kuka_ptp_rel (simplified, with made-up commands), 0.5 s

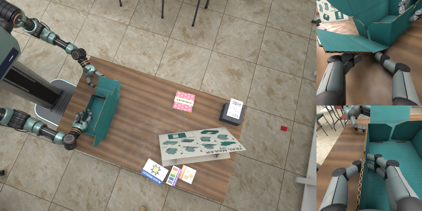R joints 24 -5 68 55 -100 -3, 499 2 40, -18 85 -50, 98 20 -2, 0, tips 0 -13 144, 12 0 144, -12 0 144. L joints -23 15 111 65 -32 17, 474 187 30, 79 -49 -38, -60 -76 -26, 30, tips 0 23 145, 12 -23 146, -12 -26 147. Torso joints 710. Base. Camera 1028 -61 1327, -11 22 -97, 90 43 -1

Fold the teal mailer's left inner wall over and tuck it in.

R: PTP_REL {A1 0.35, A2 0.14, A3 -1.52, A4 -0.10, A5 0.73, A6 -1.22}
L: PTP_REL {A1 8.21, A2 3.99, A3 -1.59, A4 4.36, A5 -12.65, A6 -14.72}
L: GRIP(45.6)
L: SET_thumb({thumb_x 0.0, thumb_y 6.4, thumb_z 0.2})
L: SET_index({index_x 0.0, index_y -8.2, index_z -0.2})
L: SET_middle({middle_x 0.0, middle_y -5.2, middle_z 0.1})
